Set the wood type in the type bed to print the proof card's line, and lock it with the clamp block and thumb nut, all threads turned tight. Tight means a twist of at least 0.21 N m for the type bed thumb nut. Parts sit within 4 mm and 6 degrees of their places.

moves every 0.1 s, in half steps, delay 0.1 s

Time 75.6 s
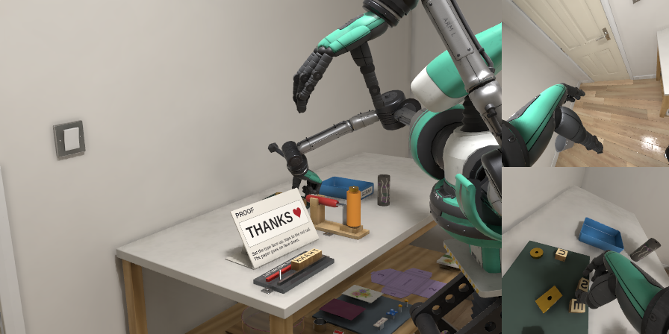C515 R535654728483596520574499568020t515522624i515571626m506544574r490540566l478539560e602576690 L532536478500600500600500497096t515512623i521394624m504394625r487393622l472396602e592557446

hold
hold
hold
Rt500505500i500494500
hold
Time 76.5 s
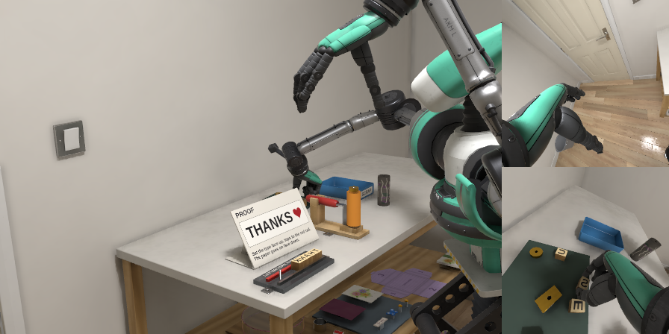C515 R535654728483597520574499568013t515527625i515565626m506544574r490540566l478539560e602576690 L533536478500600500600500497096t515512623i521394624m504394625r487393622l472396602e592557446

Rt501514496i502486495m500500497r500500497l501500497
Rt502518494i503484494
Rt502517495m500500497r500500497l501501497
R499500498t502517495i503484495m500500497r500500497l501501497
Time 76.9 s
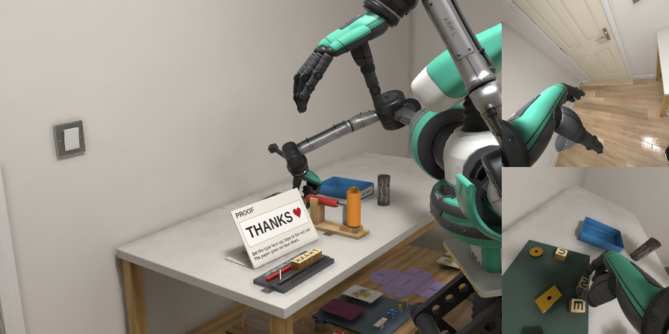C515 R535654728483597520574499568011t515528624i516564625m506544571r490540563l479539557e602576690 L533536478500600500600500497096t515512623i521394624m504394625r487393622l472396602e592557446

Rm500500497
R499498498m500500497r500500497l500500498
hold
Rm500500497r500501497l500500498
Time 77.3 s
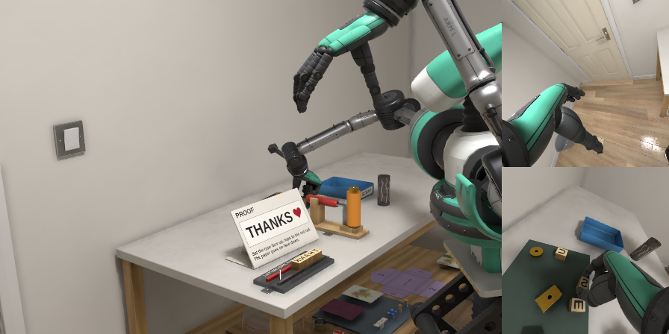C515 R535654728483597520574499568011t515528624i516564625m507544568r490540560l479540554e602576690 L533536478500600500600500497096t515512623i521394624m504394625r487393622l472396602e592557446

R500498500
R500494500m500500497l500501498
R500482500
R500464500m500501498r500501499l500501499
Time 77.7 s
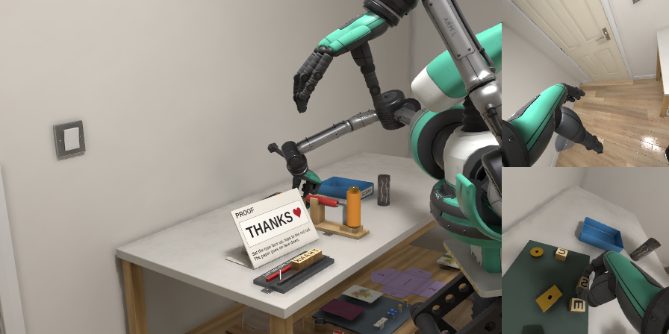C515 R535654728483597520574499568011t515528624i516564625m507544565r490541557l479540552e602575690 L533536478500600500600500497096t515512623i521394624m504394625r487393622l472396602e592557446

R500458500
R502462499
R502476499m500500499r499501499l500501499
R500488500
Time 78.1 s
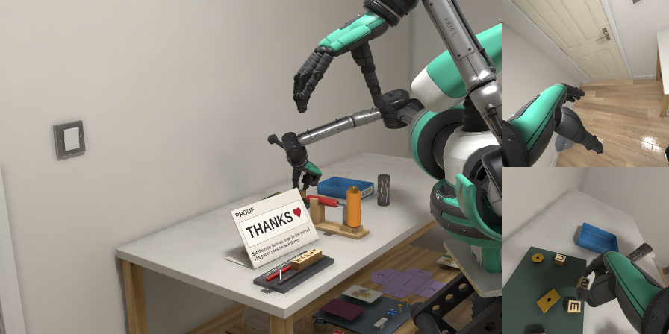C515 R535646728483597520574500568011t515528624i516564625m507545563r490542557l478541551e604575691 L533536478500600500600500497096t515512623i521394624m504394625r487393622l472396602e592557446

hold
hold
hold
hold
R496476493500494500500
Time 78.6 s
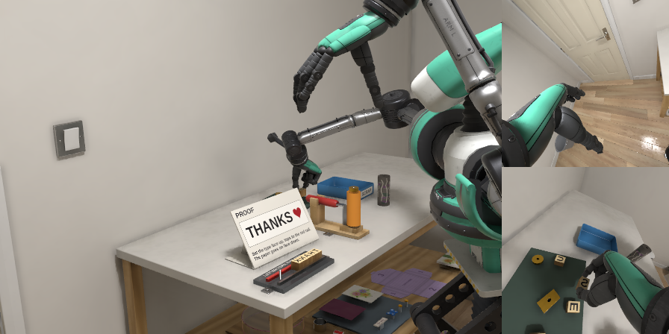C515 R535645728483597520574499568011t515528624i516564625m507545562r490542556l478542551e605575691 L533536478500600500600500497096t515512623i521394624m504394625r487393622l472396602e592557446

R493452483500486500500
R483430462498470501500
R476422439498454501500
R467420417500440500500
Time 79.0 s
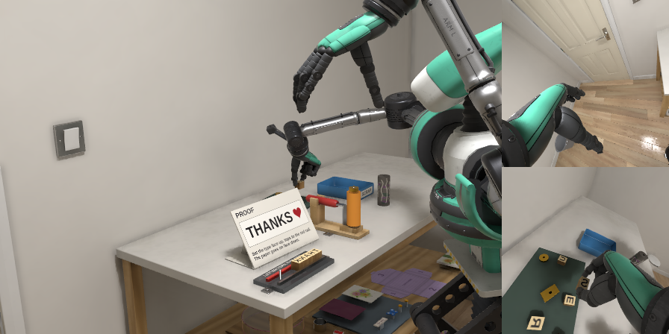C515 R532636723480597516563500577011t515528624i516564625m507545562r490542556l478542551e609576692 L533536478500600500600500497096t515512623i521394624m504394625r487393622l472396602e592557446

R463424407500434500500
R461432398502432499500
R464438393500432500500t503517496r500501500
R466446386499434498500
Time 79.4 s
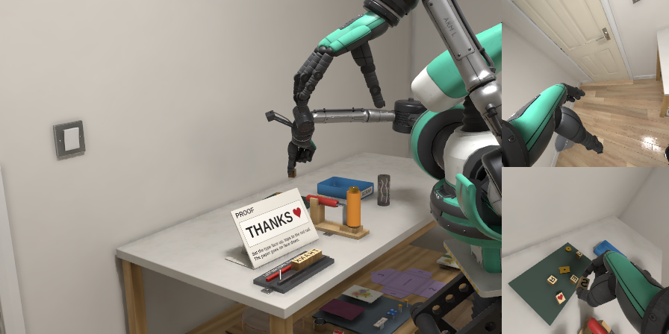C515 R525621703475597507524499597011t515528624i516564625m507545562r490542556l478542551e615581693 L533536478500600500600500497096t515512623i521394624m504394625r487393622l472396602e592557446

R469452383499436498500
R471456379499438498500
R473462375499440498500e483464496
R474466371497444500500
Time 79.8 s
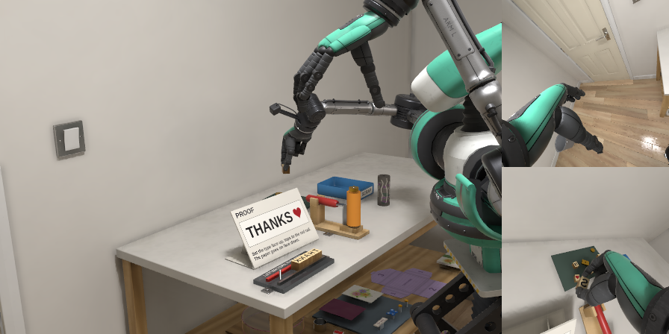C515 R520611679476597496480499598011t516528624i516564625m507545562r490543556l478542551e614578693 L533536478500600500600500497096t515512623i521394624m504394625r487393622l472396602e592557446

R477474368497448500500
R483480366498452501500
R486488363500456500500
R489498360499462498500
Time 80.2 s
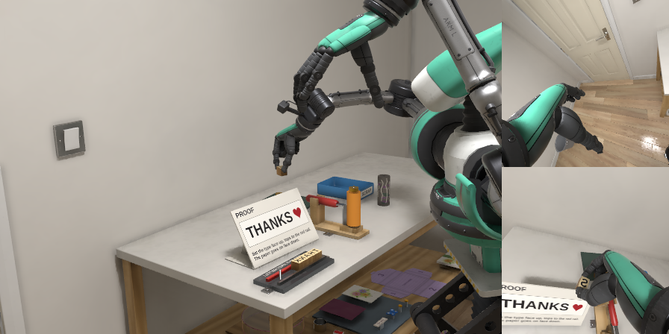C515 R516606653478597488448499585011t516528624i516564625m507545562r490543556l478542551e609567690 L533536478500600500600500497096t515512623i521394624m504394625r487393622l472396602e592557446

R492506358497468500500e443432460
R498520358497472500500e435440453
R500532361497476500500e429444443
R503550370497480500500e421452434
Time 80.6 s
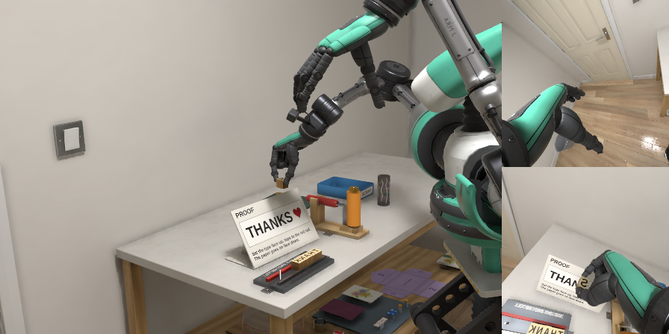C515 R516609625482597484431499572011t516528624i516564625m507545562r490543556l478542551e598553682 L533536478500600500600500497096t515512623i521394624m504394625r487393622l472396602e592557446

R505570376497486500500e414466426
R507590393497490500500e404504433
R507606411497494500500e401540446
R504610438497496500500e413562462
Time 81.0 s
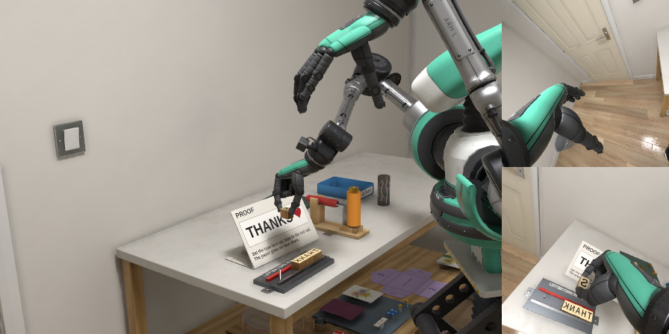C515 R517623602484597483424499565011t516528624i516564625m507545562r490543556l478542551e581546668 L533536478500600500600500497096t515512623i521394624m504394625r487393622l472396602e592557446

R503606460e431556464
R501590480e453542474
R502568490e469532480
R503538497
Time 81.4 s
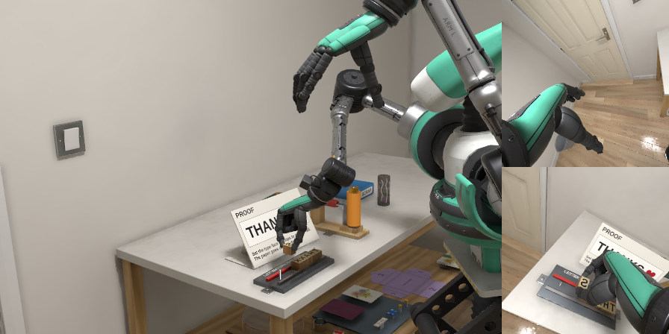C515 R518642595485597482423500564011t516528624i516564625m507545562r490543556l478542551e567556660 L532536478500600500600500497096t515512623i521394624m504394625r487393622l472396602e592557446

hold
hold
hold
hold
hold
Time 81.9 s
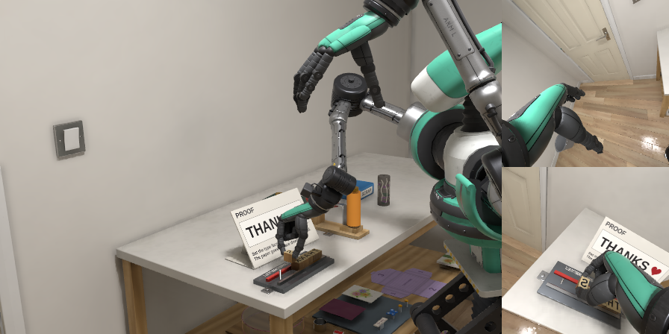C515 R518646594484597481424500564011t516528624i516564625m507545562r490543556l478542551e565559659 L533536478500600500600500497096t515512623i521394624m504394625r487393622l472396602e592557446

R500510500500496500500
R503522500502492499500
R503528500
R503526500500496500500
R503524503
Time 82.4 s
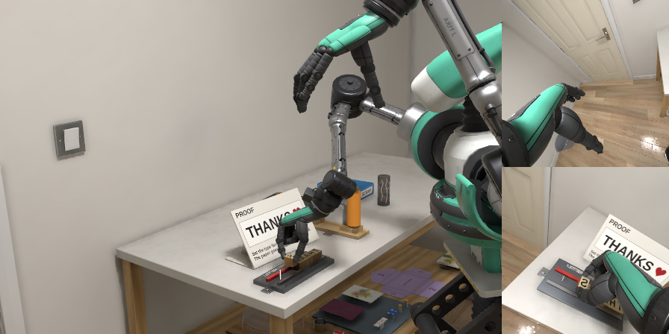C515 R518649594486597482421500562011t516528624i516564625m507545562r490543556l478542551e564560659 L533536478500600500600500497096t515512623i521394624m504394625r487393622l472396602e592557446

R504520505
R505512506
R507508508
R505506506
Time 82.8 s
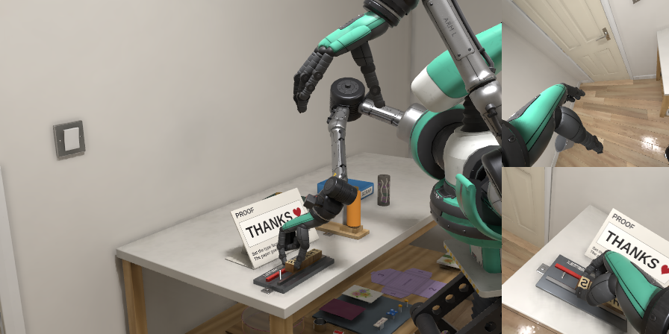C515 R519653595486597481421500561011t516528625i516564625m507545562r490543556l478542551e563562659 L533536478500600500600500497096t515512623i521394624m504394625r487393622l472396602e592557446

R503506503
hold
hold
Rt501513496i501488496
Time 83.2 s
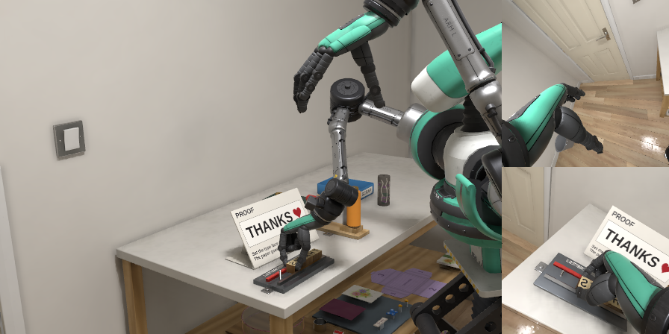C515 R520654596486597481421500561012t516527624i516564625m507545562r490543556l478542551e563562660 L533536478500600500600500497096t515512623i521394624m504394625r487393622l472396602e592557446

Rt500504499i500496499
Rt500499500i500501500
Rt500499500
Rt500498500i500502500
Rt500498500i500502500
Rt500495500i500506500m500500502r500499501l500499501
Rt500490500i500511500m500499506r500499502l501497503
Rt499489500i499512500m500498507r500498506l500499504
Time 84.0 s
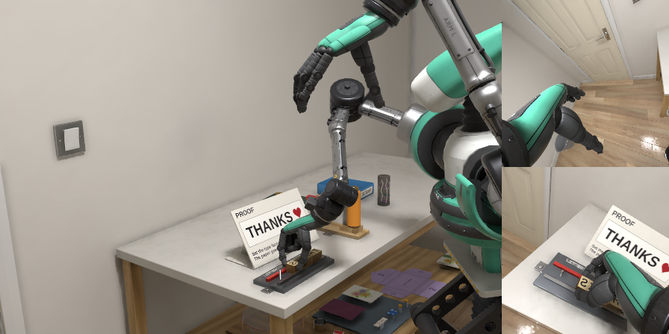C515 R520654596486597481421500561019t516523625i516570625m507545564r490542556l478541551e563562660 L533536478500600500600500497096t515512623i521394624m504394625r487393622l472396602e592557446

Rm500499507r500499504l501499503
Rm500500506r500497504l501499505
Rr500498503l501499504
Rr500499503l500500504
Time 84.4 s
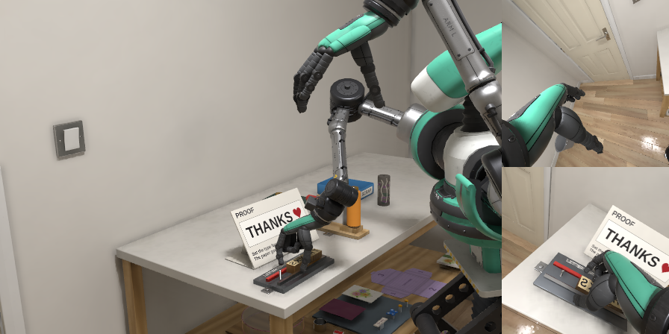C515 R520654596486597481421500561033t515514625i515580625m507543572r490539562l479539556e563562660 L533536478500600500600500497096t515512623i521394624m504394625r487393622l472396602e592557446

Rl500500502
R500496500r500501501
R500480500m500500501r500501501
R501460502r500501501
R504438505503500497500r500501501
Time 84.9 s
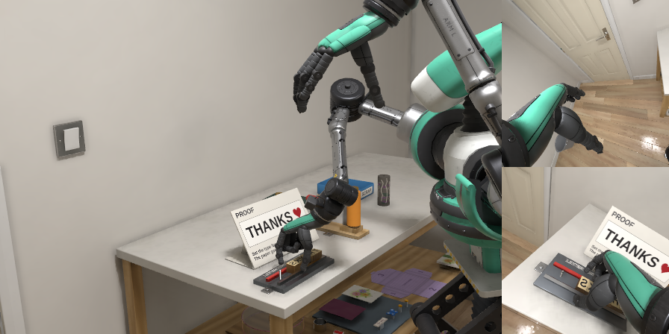C515 R520653596486597481421500561034t515513625i515580625m507543574r490540565l479539559e564562660 L533536478500600500600500497096t515512623i521394624m504394625r487393622l472396602e592557446

R504418510505500496500r500500501
R506398522509500492500
R509386532512502489500
R513380539517500485500e556458528
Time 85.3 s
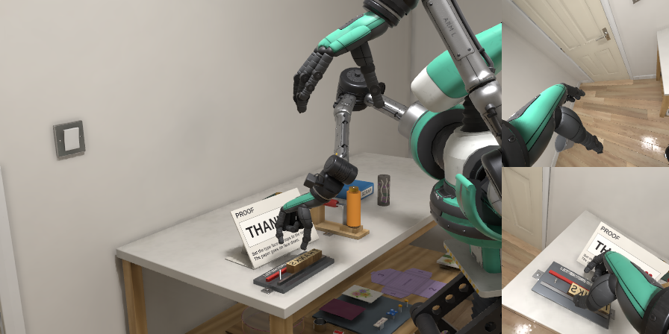C515 R520638598488598484421500561034t515513625i515580625m507543574r490540566l479539559e570554664 L533536478500600500600500497096t515512623i521394624m504394625r487393622l472396602e592557446

R514384543518500484500e554466525
R514398543518500484500e546472518
R513418539516500488500e535478509
R507450523512500492500
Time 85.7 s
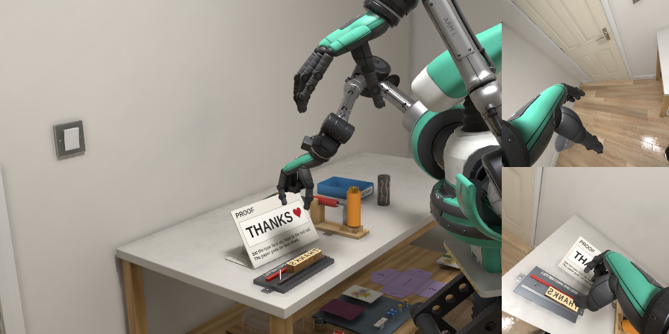C515 R523615607497600495421500561034t515513625i515580625m507543574r490540566l479539559e581547669 L533536478500600500600500497096t515512623i521394624m504394625r487393622l472396602e592557446

R504480510
hold
hold
hold
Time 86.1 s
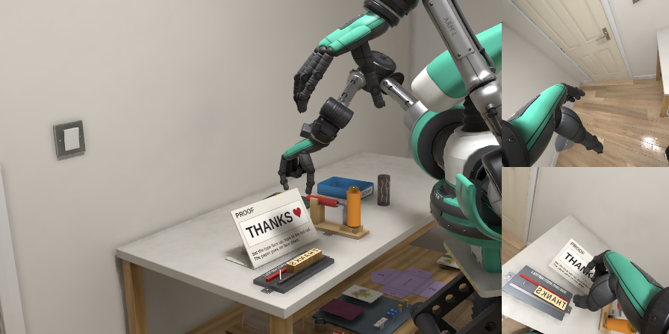C515 R524609610500600500421500561034t515513625i515580625m507543574r490540566l479539559e584545669 L533536478500600500600500497096t515512623i521394624m504394625r487393622l472396602e592557446

R498500501
R497498505500502500500
R495494512501502502500
R493490525503504503500e515494505
R489484536504506505500e522490507
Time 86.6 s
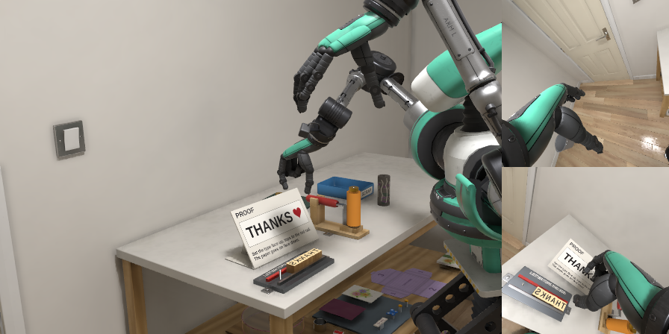C515 R524608611500600501422499562034t515513625i515580625m507543574r490540566l479539559e584545670 L533536478500600500600500497096t515512623i521394624m504394625r487393622l472396602e592557446

R488480547505510506500e526488509
R486474557505512506500e531490510
R486470569508512506500e537488512
R486468578508514506500e543490515
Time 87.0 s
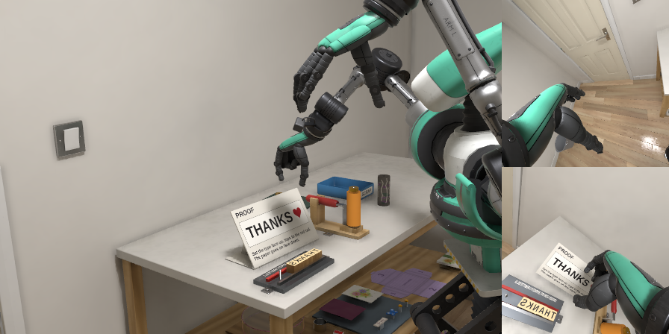C515 R521605620496600504425495566034t515513625i515580625m507543574r490540566l479539559e589543672 L533536478500600500600500497096t515512623i521394624m504394625r487393622l472396602e592557446

R489464587507516508500e549492516
R493462594507518508500e553494518
R498460603507520508500e556498518
R503458609505522509500e560502519
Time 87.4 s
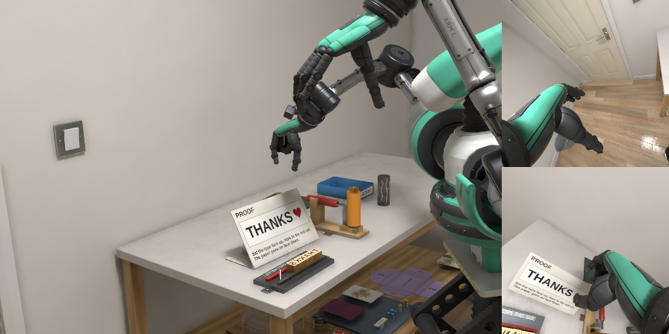C515 R518598637492599509433488573034t515513625i515580625m507543574r490540566l479539559e599542675 L533536478500600500600500497096t515512623i521394624m504394625r487393622l472396602e592557446

R511462613504522507500e564506521
R517466616504520507500e564512521
R522470616501520507500e564518521
R528478614498520504500e560526522
